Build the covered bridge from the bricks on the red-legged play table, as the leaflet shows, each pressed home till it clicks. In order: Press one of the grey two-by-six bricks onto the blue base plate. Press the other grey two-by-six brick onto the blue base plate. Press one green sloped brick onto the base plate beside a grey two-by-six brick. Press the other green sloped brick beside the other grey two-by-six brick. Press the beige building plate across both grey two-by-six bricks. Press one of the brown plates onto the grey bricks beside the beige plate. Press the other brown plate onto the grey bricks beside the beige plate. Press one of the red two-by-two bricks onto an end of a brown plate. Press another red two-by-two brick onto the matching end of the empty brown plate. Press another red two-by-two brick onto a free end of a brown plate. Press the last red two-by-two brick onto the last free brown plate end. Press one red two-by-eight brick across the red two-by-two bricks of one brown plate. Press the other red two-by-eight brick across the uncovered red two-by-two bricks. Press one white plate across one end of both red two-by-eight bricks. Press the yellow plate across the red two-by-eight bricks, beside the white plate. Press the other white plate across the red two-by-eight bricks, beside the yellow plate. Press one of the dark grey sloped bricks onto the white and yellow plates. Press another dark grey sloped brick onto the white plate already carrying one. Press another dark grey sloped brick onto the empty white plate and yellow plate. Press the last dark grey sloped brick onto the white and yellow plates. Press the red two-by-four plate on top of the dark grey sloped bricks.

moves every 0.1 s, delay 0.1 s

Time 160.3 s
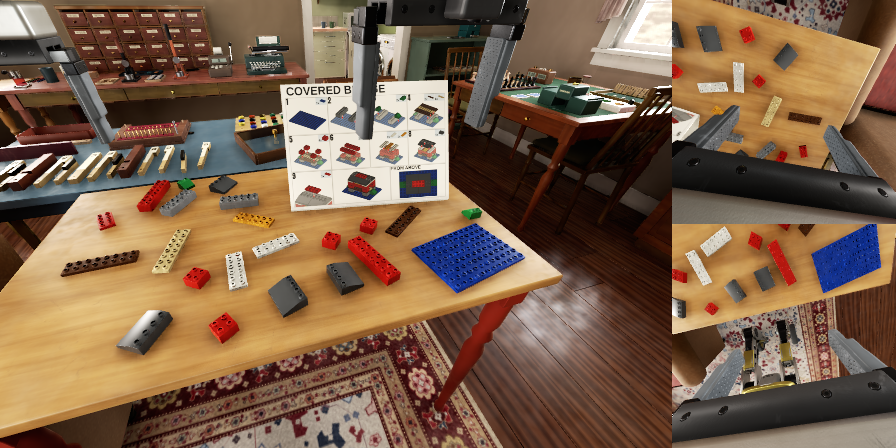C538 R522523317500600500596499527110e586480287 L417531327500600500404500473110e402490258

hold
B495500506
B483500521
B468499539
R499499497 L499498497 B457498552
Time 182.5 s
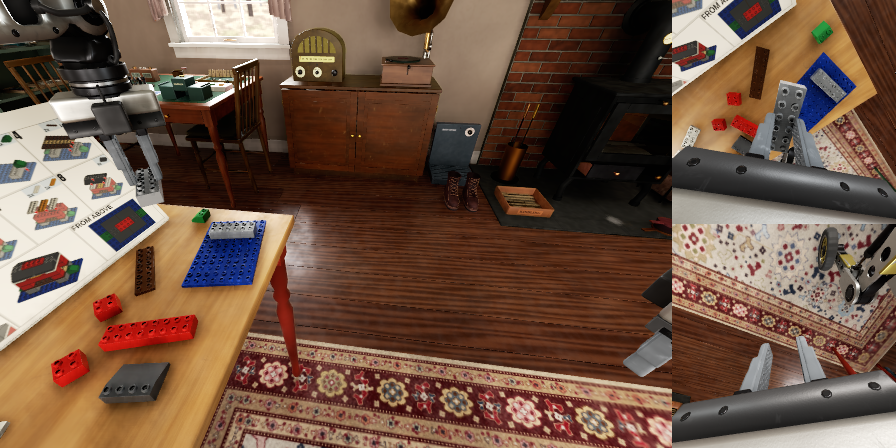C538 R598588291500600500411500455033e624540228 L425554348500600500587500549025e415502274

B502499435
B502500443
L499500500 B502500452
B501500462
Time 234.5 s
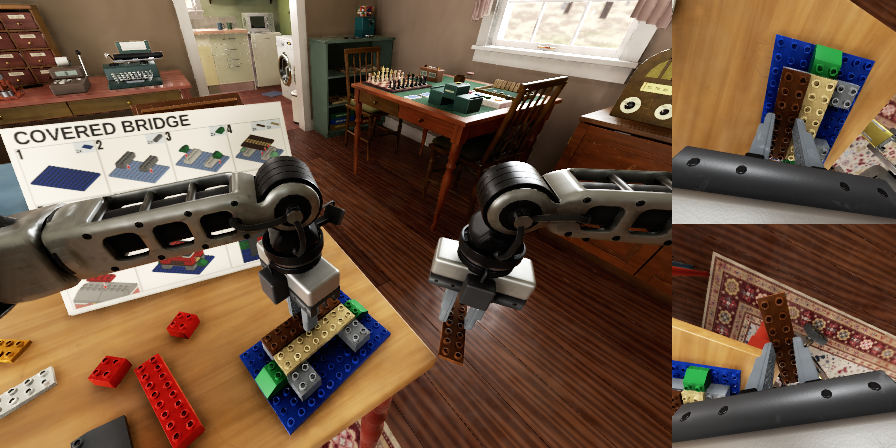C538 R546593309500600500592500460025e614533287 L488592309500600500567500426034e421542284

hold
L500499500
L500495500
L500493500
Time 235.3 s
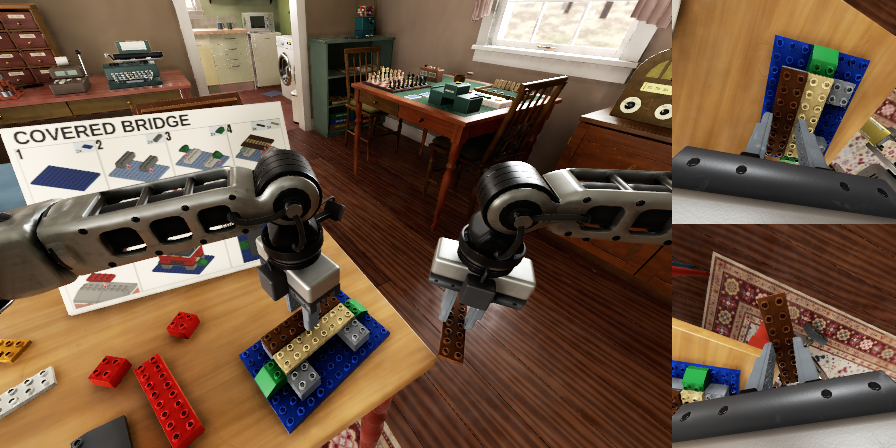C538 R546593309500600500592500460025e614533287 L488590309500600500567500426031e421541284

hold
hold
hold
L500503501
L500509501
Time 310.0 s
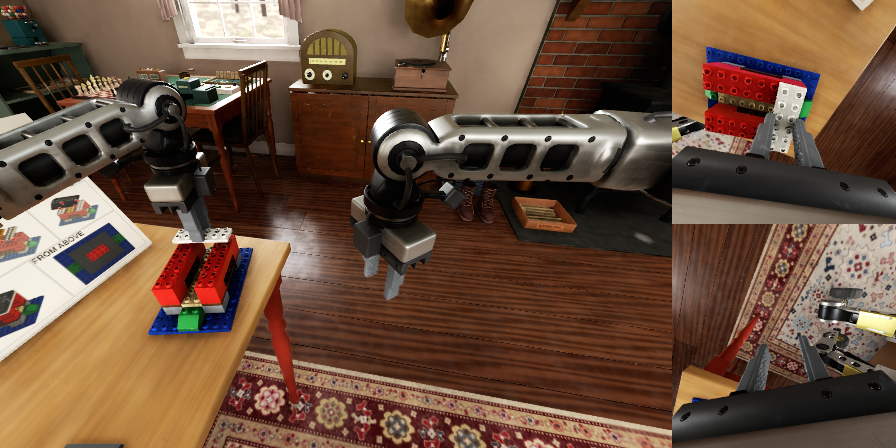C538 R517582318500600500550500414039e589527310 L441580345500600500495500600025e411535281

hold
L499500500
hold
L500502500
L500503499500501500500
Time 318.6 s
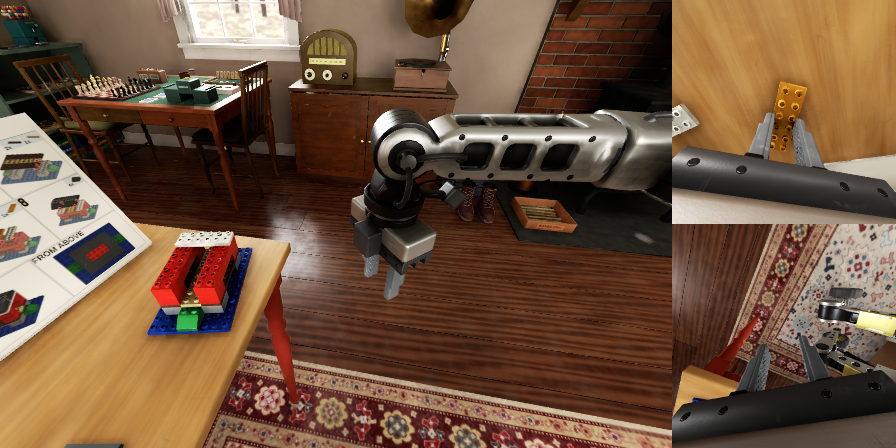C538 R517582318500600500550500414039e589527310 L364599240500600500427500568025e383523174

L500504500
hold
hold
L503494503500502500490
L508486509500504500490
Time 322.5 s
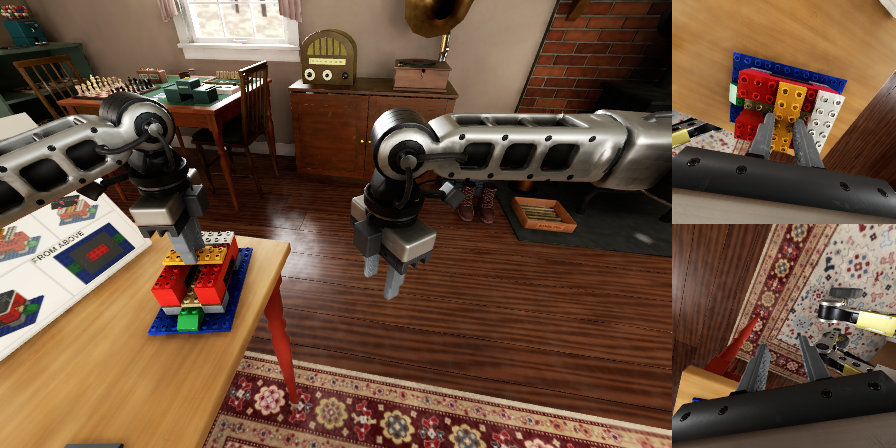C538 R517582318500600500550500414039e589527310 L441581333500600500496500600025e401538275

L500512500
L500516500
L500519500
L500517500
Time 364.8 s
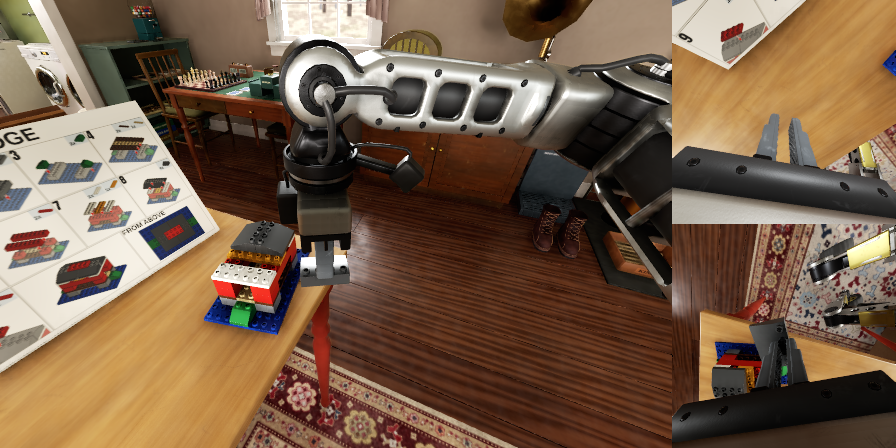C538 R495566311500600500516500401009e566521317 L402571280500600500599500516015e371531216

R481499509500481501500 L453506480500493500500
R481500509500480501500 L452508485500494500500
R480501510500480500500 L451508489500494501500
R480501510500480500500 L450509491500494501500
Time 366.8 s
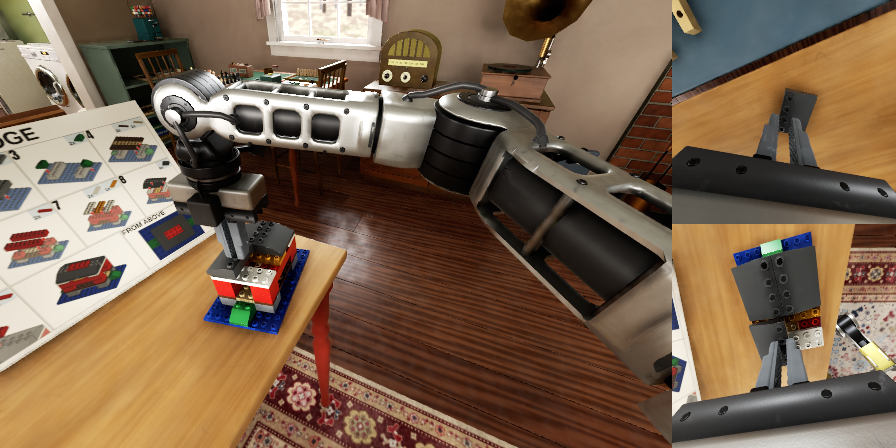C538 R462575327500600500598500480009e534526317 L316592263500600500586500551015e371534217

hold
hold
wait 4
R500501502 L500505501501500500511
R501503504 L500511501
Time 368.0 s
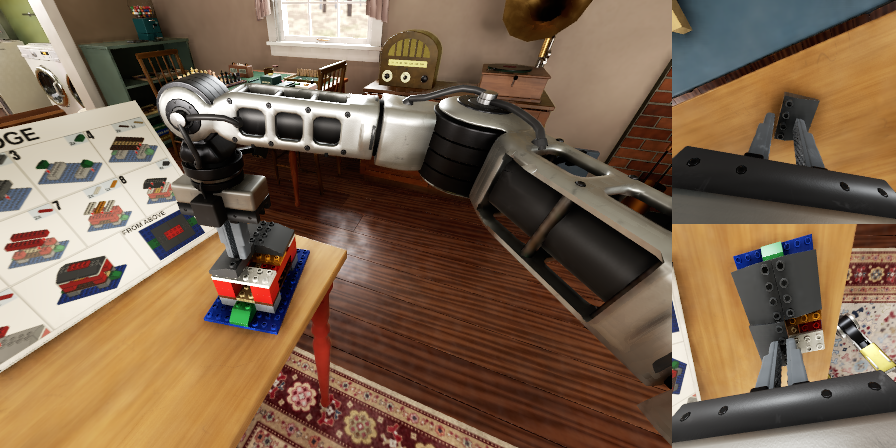C538 R463576328500600500598500480009e534527317 L316596263500600500586500551026e371536217

L500500501
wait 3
R500502499
R500501498 L500501500
R501501498
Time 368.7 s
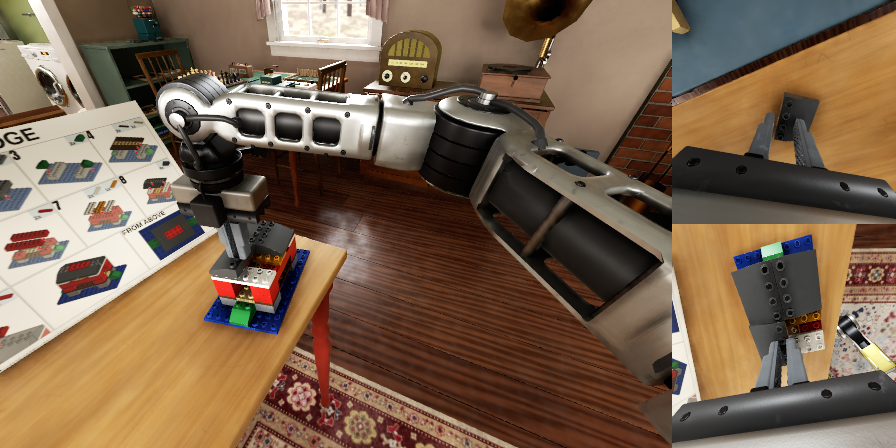C538 R463576328500600500598500480009e534527317 L316596264500600500586500551026e371536217

R502501500
R501501502
R500500503
R498500501
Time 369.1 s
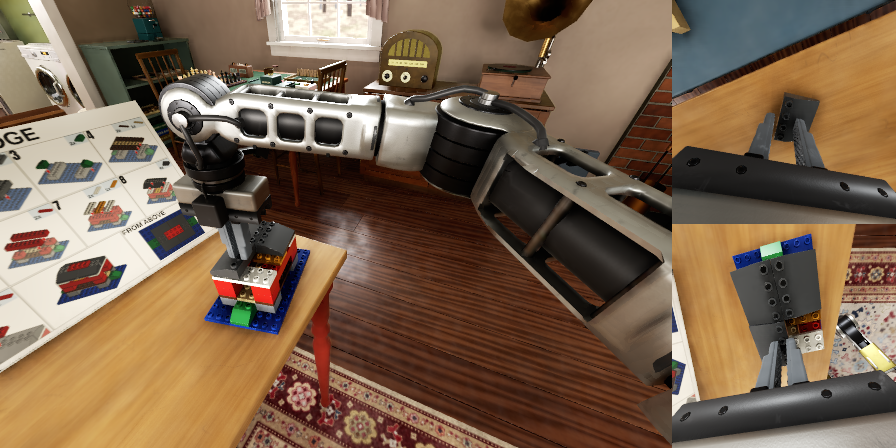C538 R463576328500600500598500480009e534527317 L316596264500600500586500551026e371536217

R497500499
R498500498
R501500498
hold
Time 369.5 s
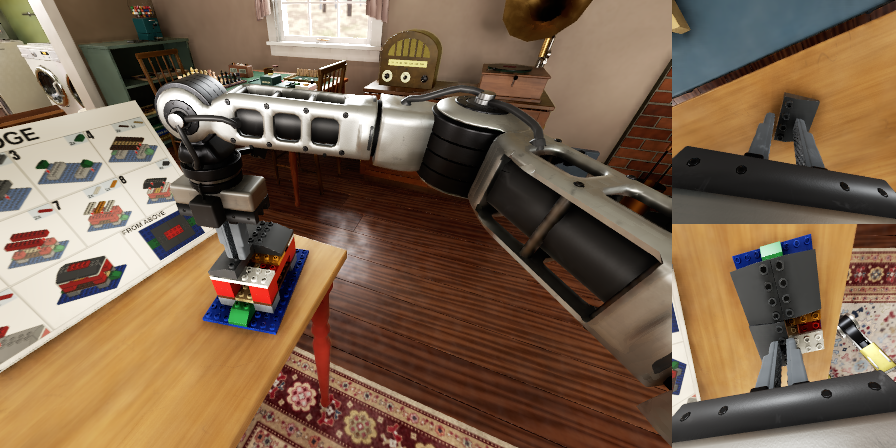C538 R462576328500600500598500480009e533527317 L316596264500600500586500551026e371536217

hold
hold
R500500500500500500510 L500500500500500500474
R500500500500500500506
hold
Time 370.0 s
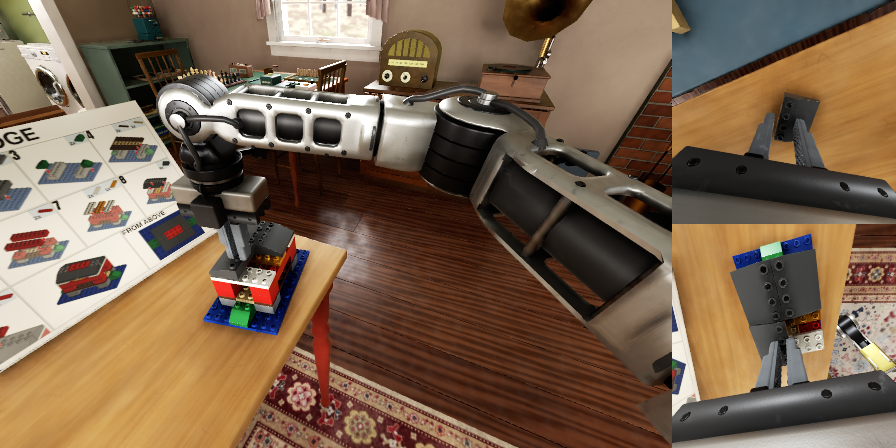C538 R463576328500600500598500480018e534527317 L316596264500600500586500551021e371536217

hold
hold
R500497500
R500494500
R500492499
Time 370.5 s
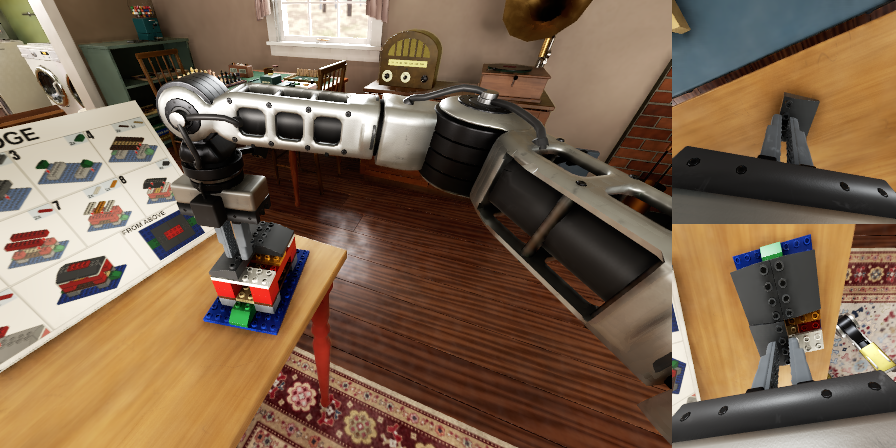C538 R463575328500600500598500480015e534527317 L316596264500600500586500551009e371536217

R498492500
R485498503
R473507506
R478515504
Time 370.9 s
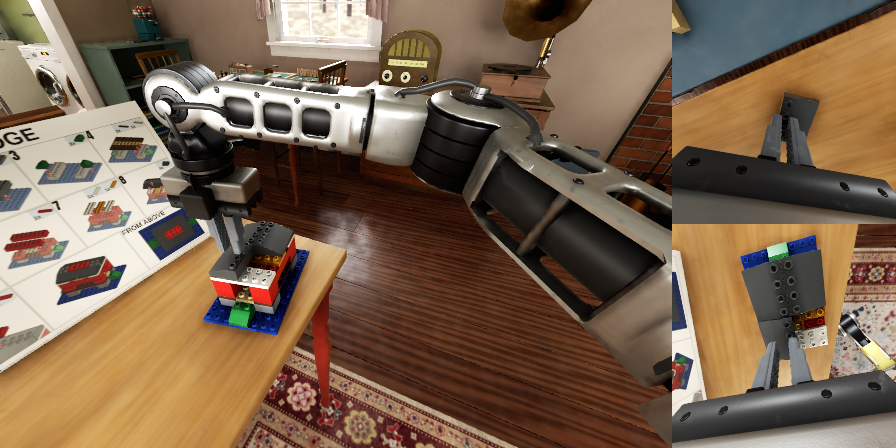C538 R459573328500600500598500480015e531526316 L316596264500600500586500551009e371536217

R492519502
R500518501
R500518500
R500519500
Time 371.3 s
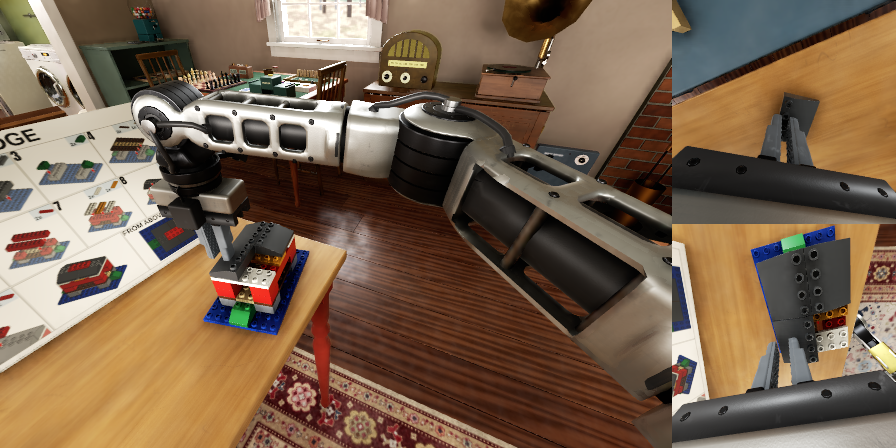C538 R455578330500600500598500480014e525528315 L315596264499600501586500551009e371536218

R501516500
R501509500
R500503500
R500501500
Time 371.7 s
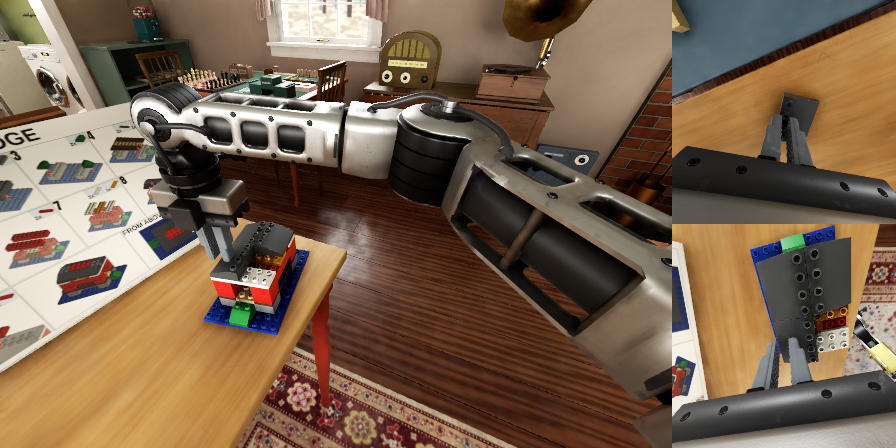C538 R455578329501600500598499480014e525528314 L316596264500600500586500551009e371536218

hold
hold
R500499500 L506491502500502500500
R501496500 L514482504500503500500
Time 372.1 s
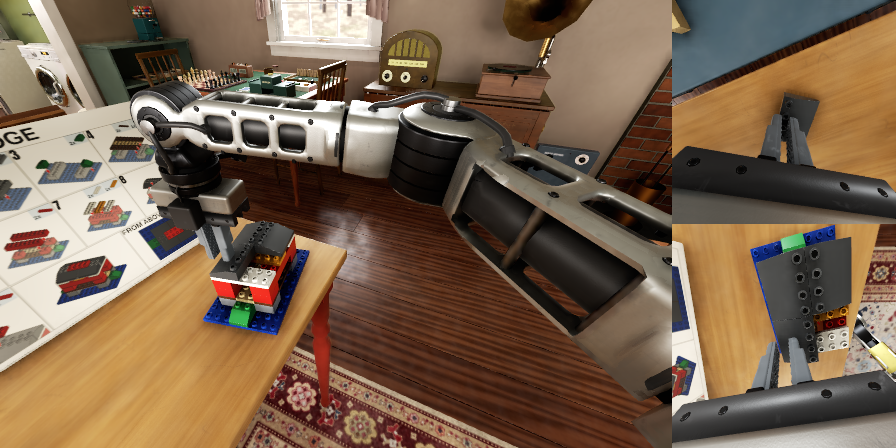C538 R455578329500600500598500480015e525528314 L317595264500600500586500550009e371535216

R502491500 L529477506500504500500
R503487498 L543477509500506499500
R508486494 L551479510499507499500
R514487490 L553482511499507499500
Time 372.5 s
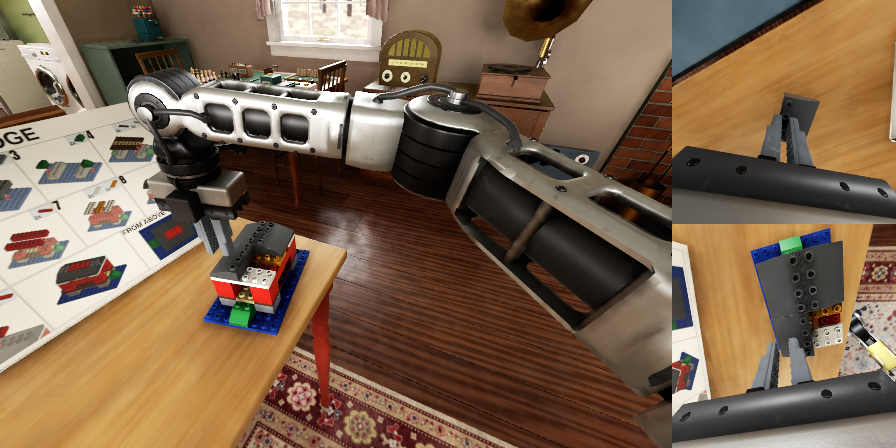C538 R456574328500600500598500480015e526526314 L330586267499600500590500544009e371533209

R517489488 L554483512500507499500
R518491486 L554484512500507499500
R519492485 L554484512500507499500
R520493485 L554484511500507499500
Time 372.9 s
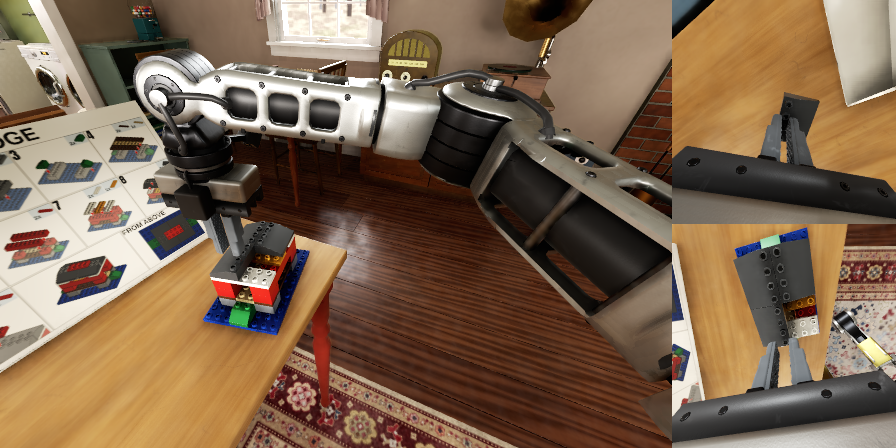C538 R463569323500600500598500480015e533524316 L352579271499600500594501535009e372532203

R520494485 L554484511500507499500
R520495485 L554484512500507499500
R520496485 L553484513500507499500
R520496485e510499501 L553485514500507499500e498495522
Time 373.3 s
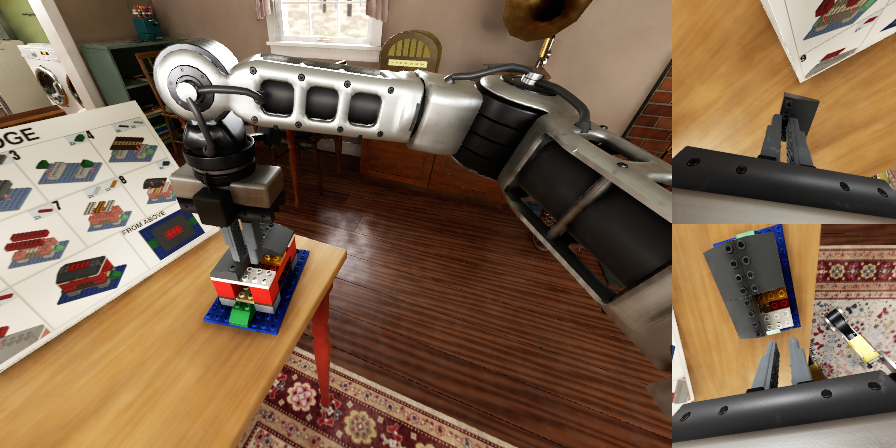C538 R473567316500600500598500480015e544523318 L378571277500600500597500524009e371532207

R519495485e517497501 L553487516500507499500
R520495485e518498501 L552489519500507500500
R520496486e519499501 L552492522499507500500
R520496485 L551494525500507499500
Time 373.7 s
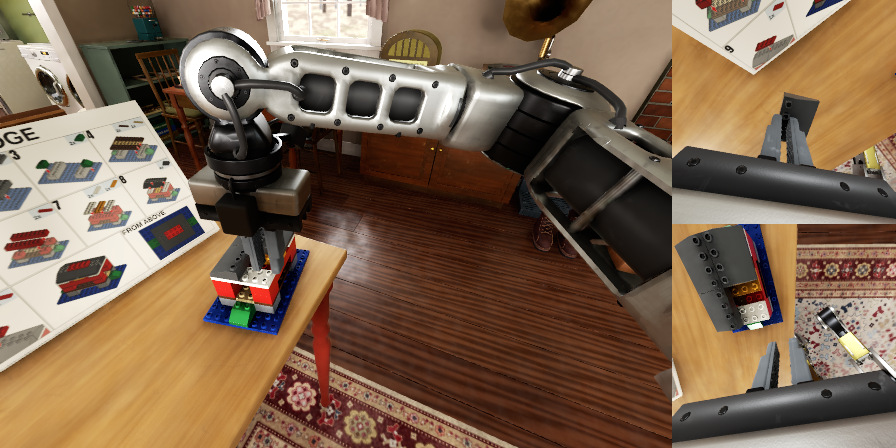C538 R481565309499600500598501480015e552522319 L401567285499600500599501513009e371529221

R520496485 L550497527500507499500
R520495485 L549499529500507500500
R520495485 L548499531500507500500
R520496485 L547500531501507499500
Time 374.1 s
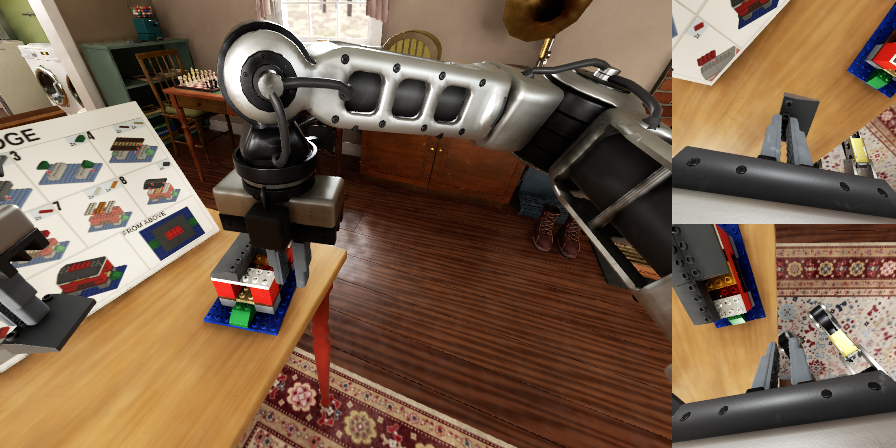C538 R489563304500600500598501480015e557522319 L419566295499600499600501504009e375528238

R519496485 L547500531501506499500
R519495486 L547500531500506500500
R519495486 L547500531500507500500
R519496486 L547501531501507500500
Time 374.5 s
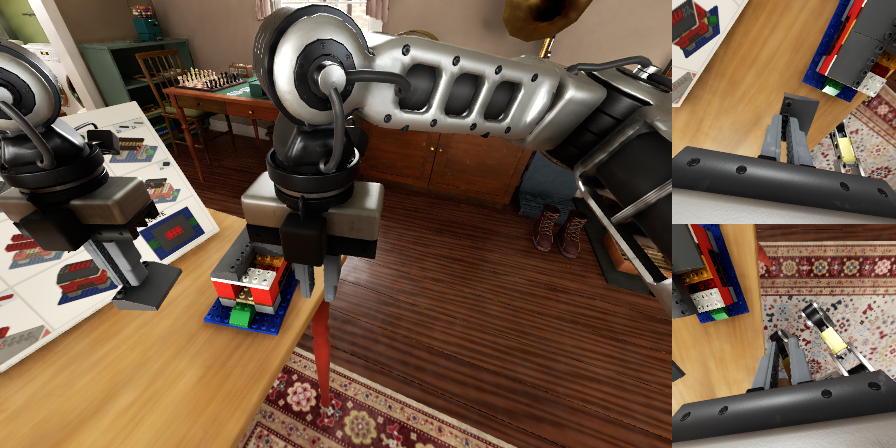C538 R498561296499600500598501480015e565521317 L442566310500600499600500493009e389526263

R516496487 L547501530501507500500
R514497490 L547503530501507500500
R511497492 L542510528500507500500
R509498494 L535517523500506499500
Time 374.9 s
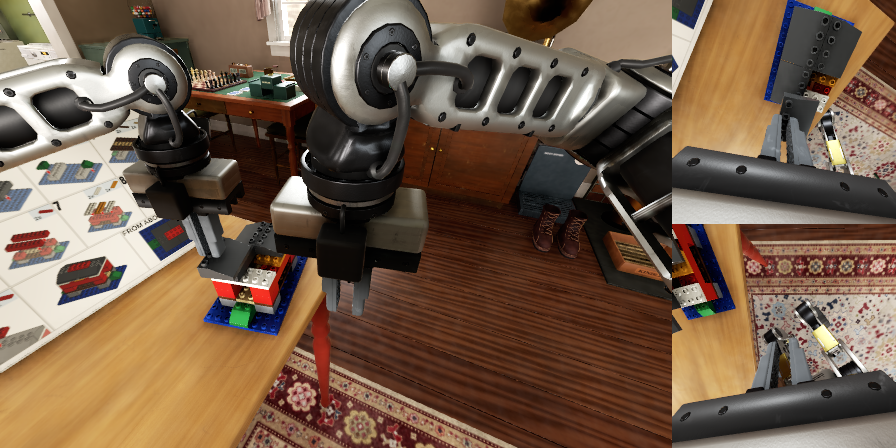C538 R503560292500600500598501480015e569520316 L460567321500600500599500484009e402525275

R506499495 L520520513
R504499497 L507519505501501500500
L499512501
hold
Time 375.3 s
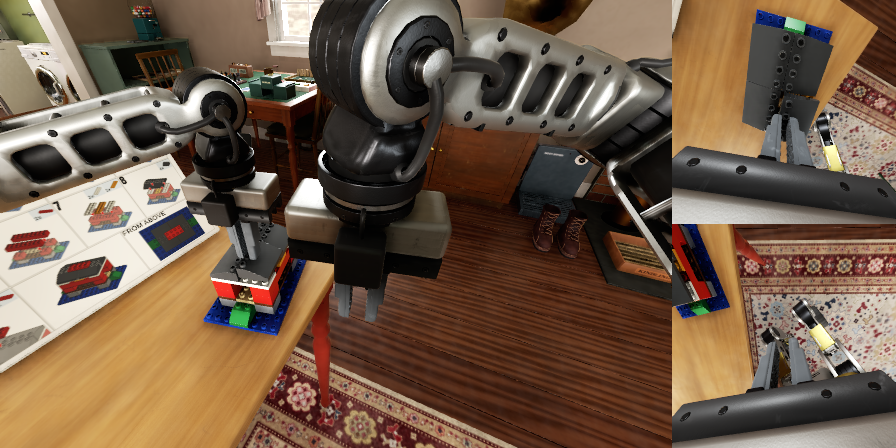C538 R506559290500600500598500480015e572520316 L467575326500600500598500480009e412529281

R500500499
hold
hold
hold
L498501502
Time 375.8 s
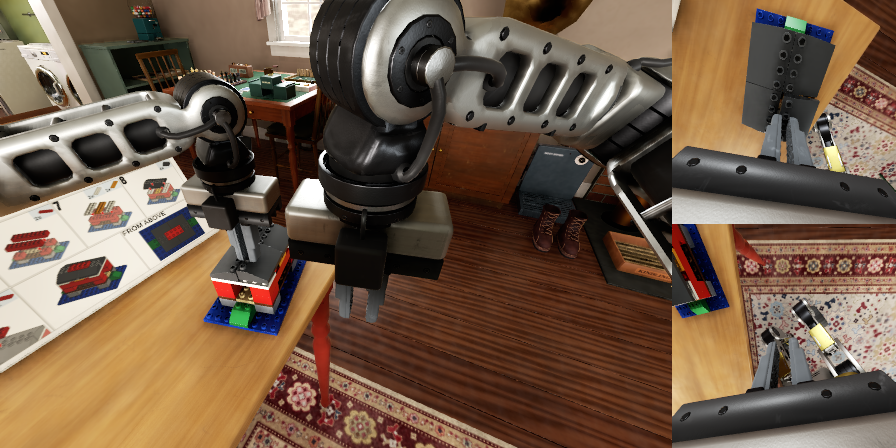C538 R506559290500600500598500480015e572520316 L467575326500600500598500480009e411529281

L497503503
L498504503
L499503501
L500502500
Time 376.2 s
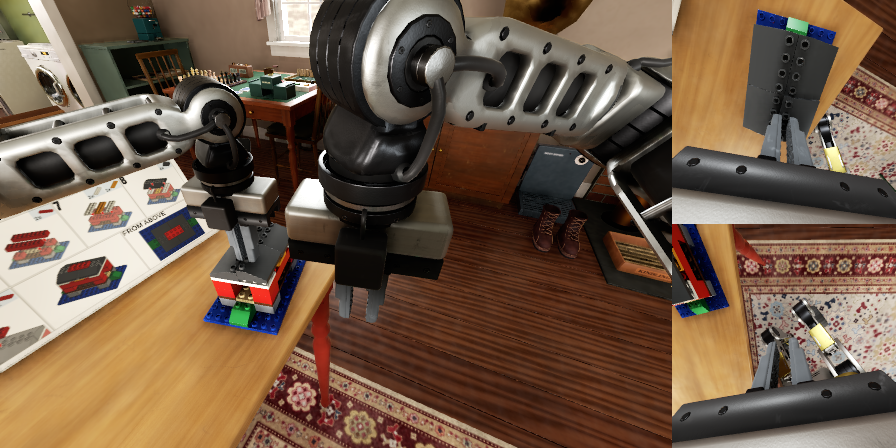C538 R506559290500600500598500480015e572520316 L466576327500600500598500480009e411530281

L501502499
hold
hold
hold
L500501499500501499510
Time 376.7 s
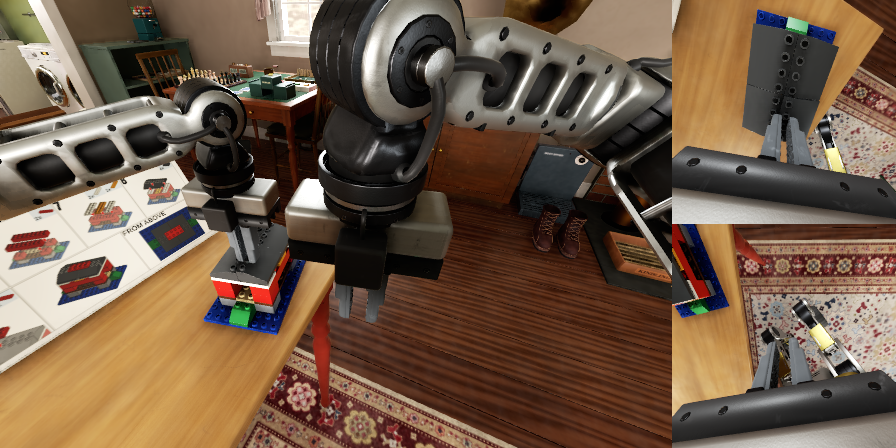C538 R506559290500600500598500480015e572520316 L466576327500600500598500480009e411530281

L500501499500501499506
L500501500499500500500
hold
L501499500
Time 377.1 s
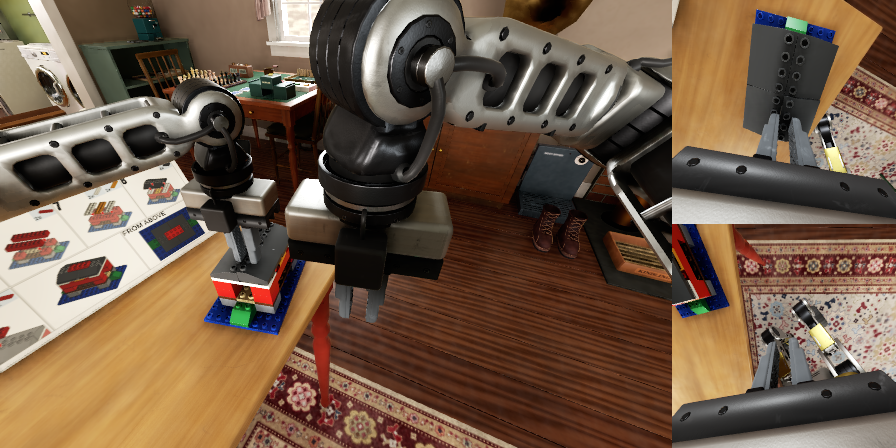C538 R506559290500600500598500480015e572520316 L466576326500600500598500480015e411530281

L500497500
L500493500
L500490500
L508494499
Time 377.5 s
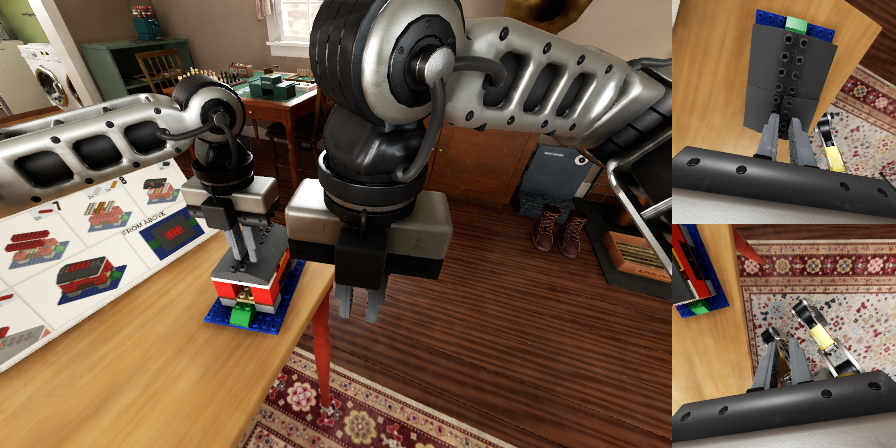C538 R506559290500600500598500480015e572520316 L466574326500600500598500480015e411529281

L523501497
L525510497
L514517499
L503519500
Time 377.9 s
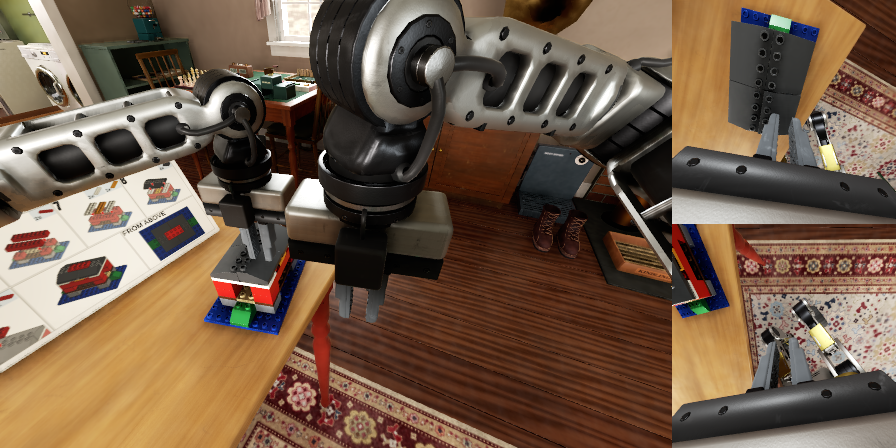C538 R506559290500600500598500480015e572520316 L473575325500600500598500479015e416529283

L500517500
L500519500
L500517500
L500513500
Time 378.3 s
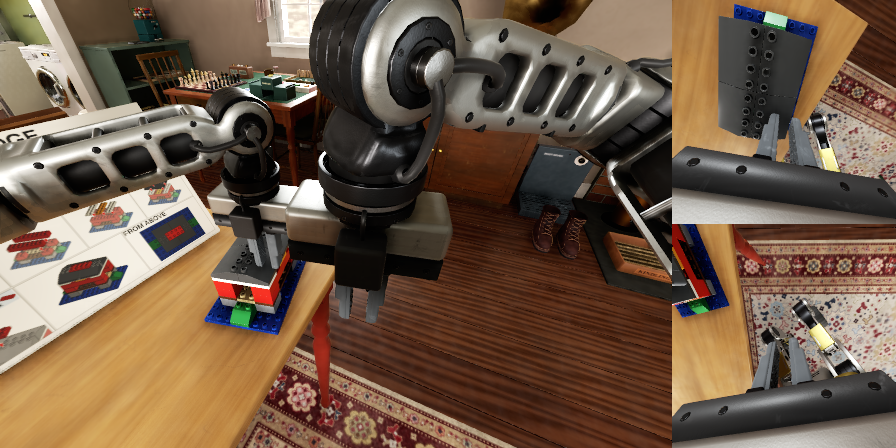C538 R506559290500600500598500480015e572520316 L474578326499600501598501480015e416531284

L500505500
L500502500
L500501500
hold
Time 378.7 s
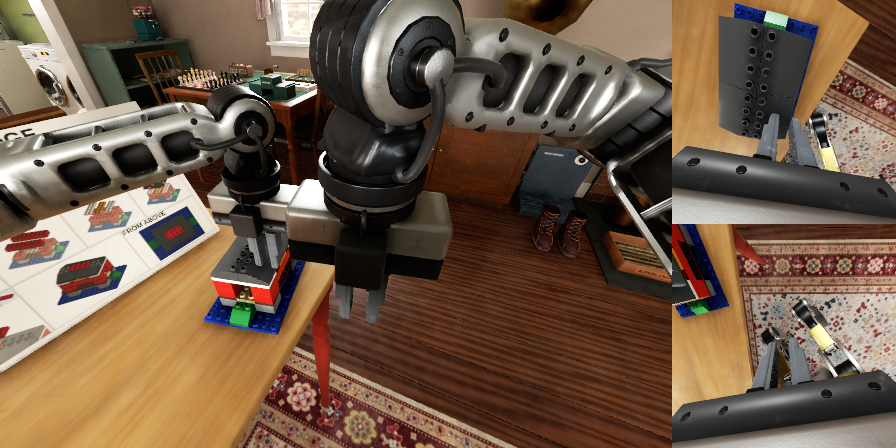C538 R506559290500600500598500480015e572520316 L474578325499600500598501480015e417530283

hold
L497492498500498499500
L491483493500496499500
R500500500 L477483482501492500500
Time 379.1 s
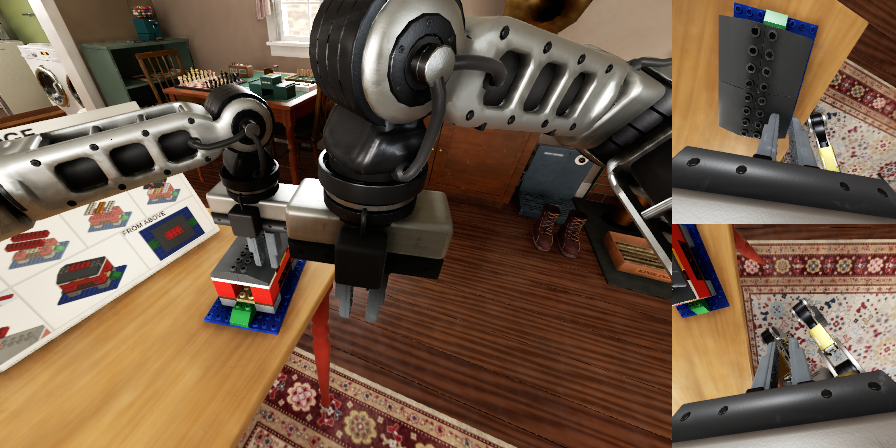C538 R506559290500600500598500480015e572520316 L474577325500600499598500481015e416530283

L464491471500489500500
L457499465500487500500
L455503464499486500500
L456505464499486500500e457502461
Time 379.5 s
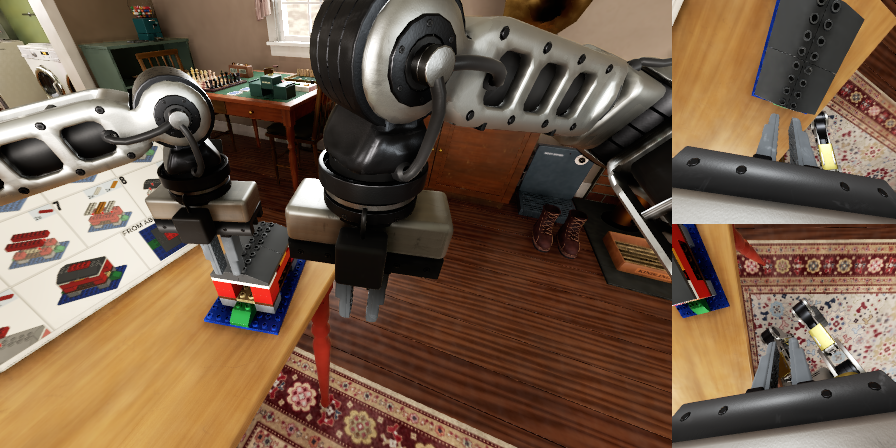C538 R506559290500600500598500480015e572520316 L458573313500600501600500498015e397529271

L456506464499486500500e460500457
L456506464500486500500e464504454
L456506464499487500500e467505450
L456506464499487500500
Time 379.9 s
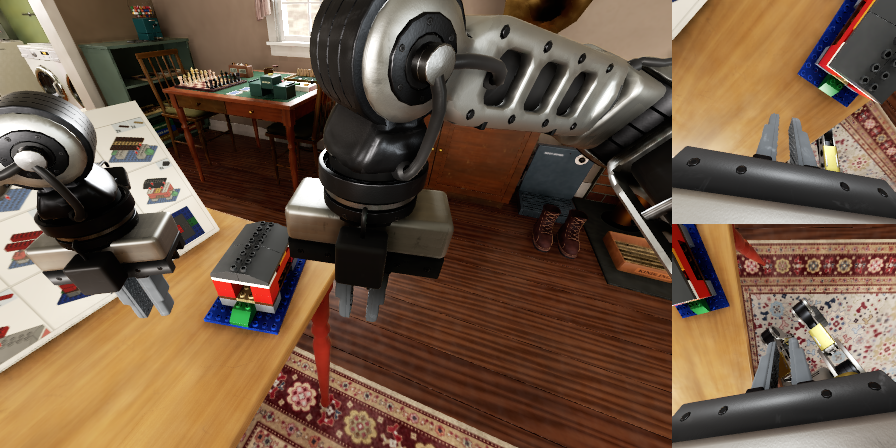C538 R506559290500600500598500480015e572520316 L439575298501600501598499519015e381530251

L456505464499486501500
L456505464499486501500
L456506464499487500500
L456506464500487500500
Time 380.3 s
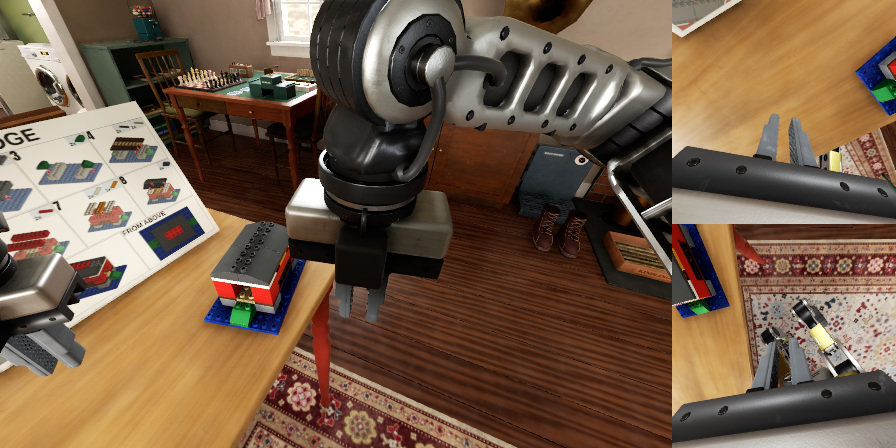C538 R506559290500600500598500480015e572520316 L423577284500600500593500536015e373532233

L456505464500486500500
L456505465500486500500
L456505465499487500500
L456505464499487501500
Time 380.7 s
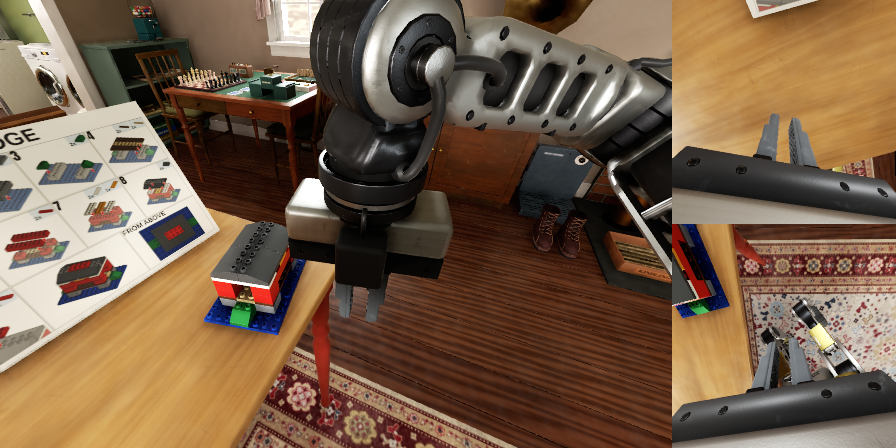C538 R506559290500600500598500480015e572520316 L404579269501600501584499554015e372532204

L456505464500486501500e516500449
L456505465500486501500
L457505465500487500500
L457506464499487500500
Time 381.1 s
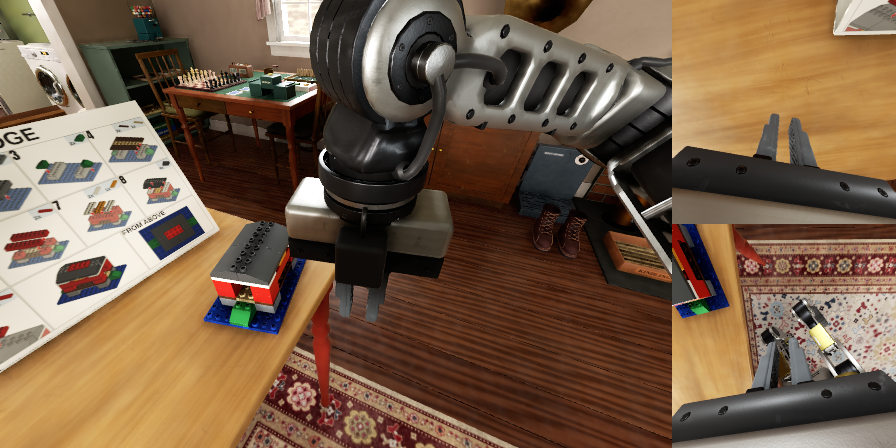C538 R506559290500600500598500480015e572520316 L383581252500600500570500571015e381531178

L456506464499486500500e517501473
L456505465500486501500
L456505465500487501500
L457505464499487500500
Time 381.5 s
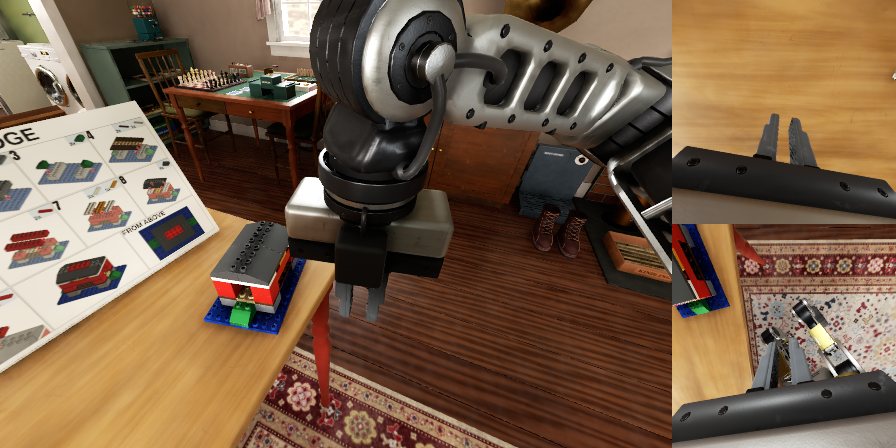C538 R506559290500600500598500480015e572520316 L364584237500600500555500584015e388531168

L456505465500486500500
L456506465500486501500e505502494
L457506465500487501500e501502499
L457505465500487500500e498502502
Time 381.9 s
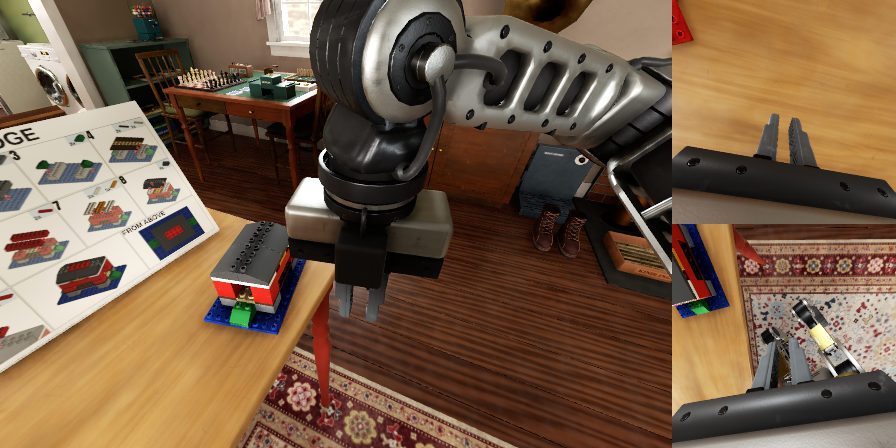C538 R506559290500600500598500480015e572520316 L347586223501600500539500592015e390530165

L456505465499486500500e495501506
L456505465499486501500e491503510
L456506466500487501500
L459509468500487501500
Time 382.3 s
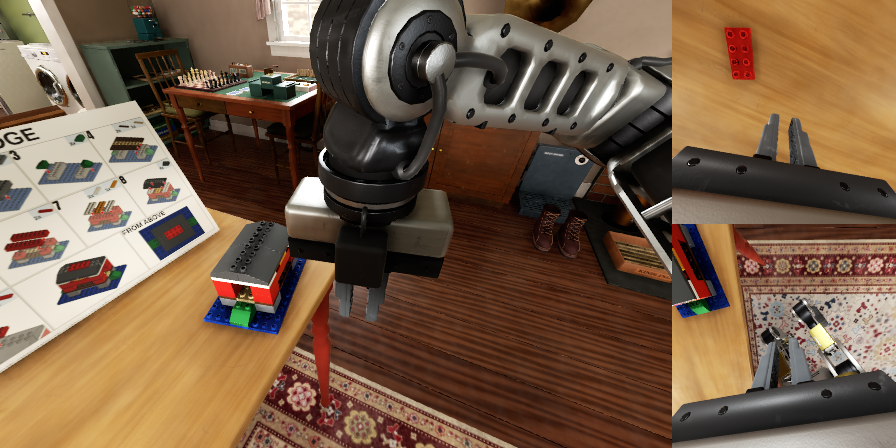C538 R506559290500600500598500480015e572520316 L326588206501600500517500599015e386531169

L463512471500488501500
L474514480499491501500
L485513490499494501500
L493508497
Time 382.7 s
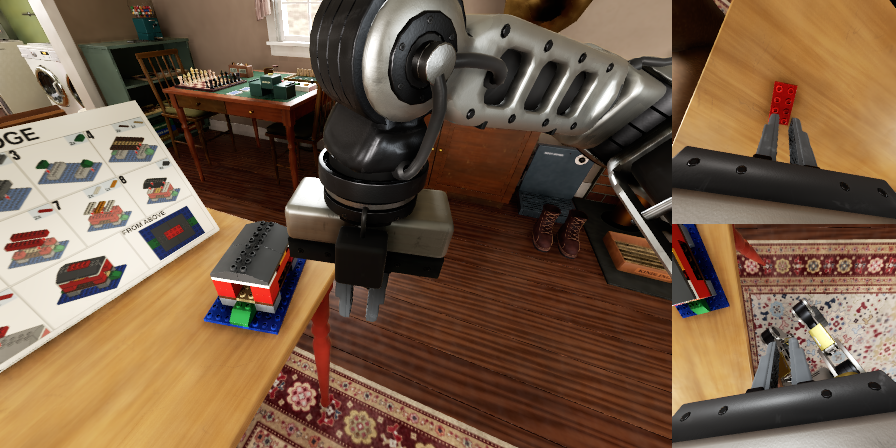C538 R506559290500600500598500480015e572520316 L314593196501600500502500600015e382532175

L498503500
hold
L500500501
L500501500500500500523
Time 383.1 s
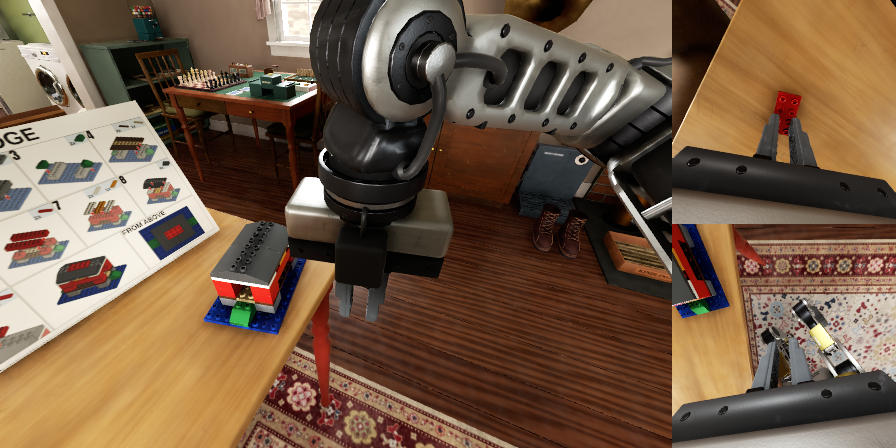C538 R506559290500600500598500480015e572520316 L312595195500600500500500600015e381532177

L500503501
L499505501
L499506501
L500507501500501500500
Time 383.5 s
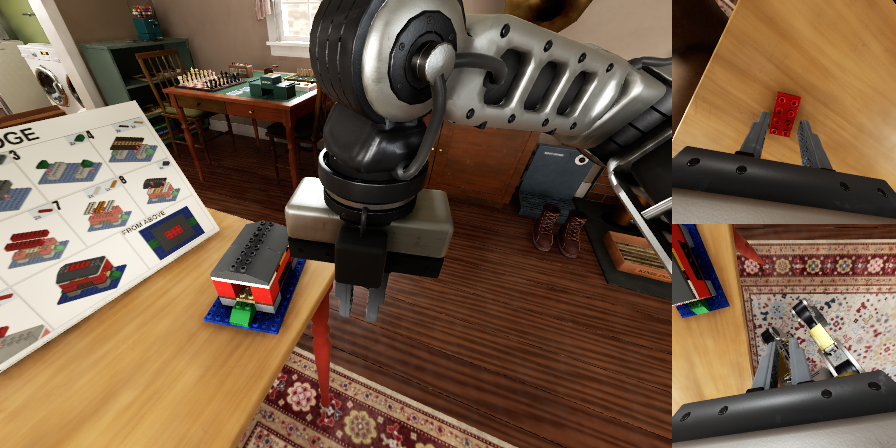C538 R506559290500600500598500480015e572520316 L312596195500600500500500600038e381532177

L500507501
L500506501
hold
L500501500
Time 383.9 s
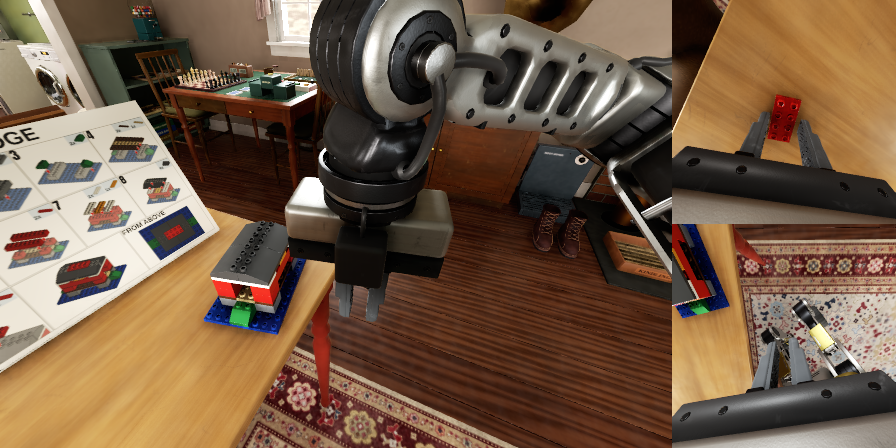C538 R506559290500600500598500480015e572520316 L312599195500600500501500600038e381533178

hold
hold
L500500500500500500487
hold
hold
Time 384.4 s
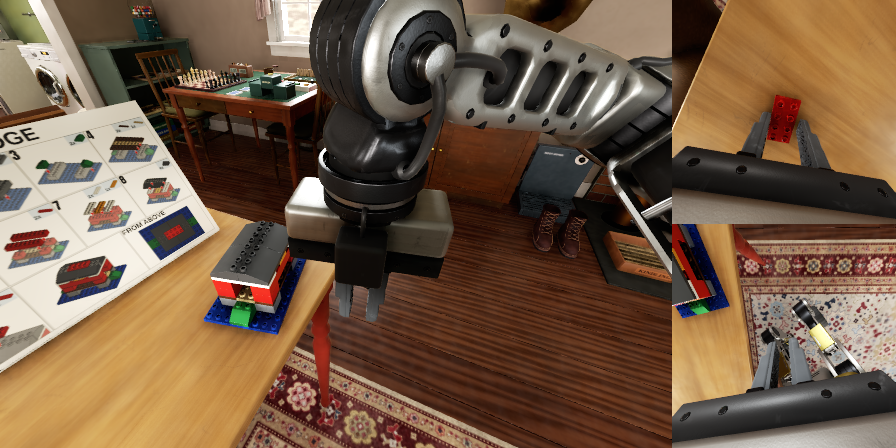C538 R506559290500600500598500480015e572520316 L312599195500600500501500600025e381533178

L500500500500500500497
hold
L500500500500500500496
L500502500500500500509
L500504500
L500505500
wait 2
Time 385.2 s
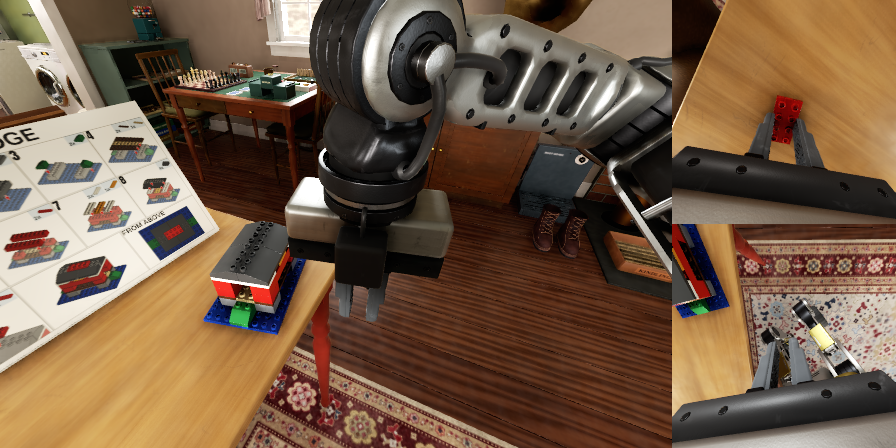C538 R506559290500600500598500480015e571520316 L312600196500600500501500600025e380533178

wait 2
L500492500500502499490
L500479500500504499500
L500462501500507500500e501497497
L499451505500510500500
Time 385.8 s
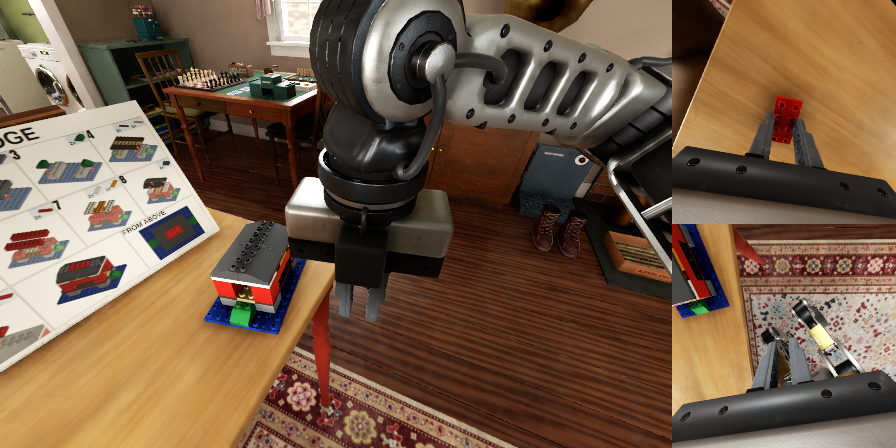C538 R506559290500600500598500480015e572520316 L312594196501600500505500600025e381532178

L497450515500511500500
L496455527500512500500
L493468541500512500500
L492482550500511500500
